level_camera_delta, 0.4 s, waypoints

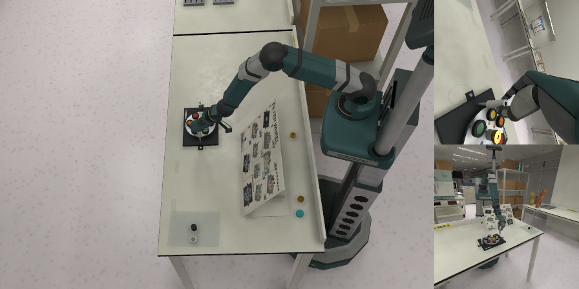R -173 1554 1023, -14 92 37, -94 0 -34, 5, tips 16 32 124, 16 58 126, 7 45 63. Base. Camera 2565, -5 85 52, 100 6 0

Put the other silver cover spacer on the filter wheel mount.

R500511500500500500495t501511497i502489496m500500500
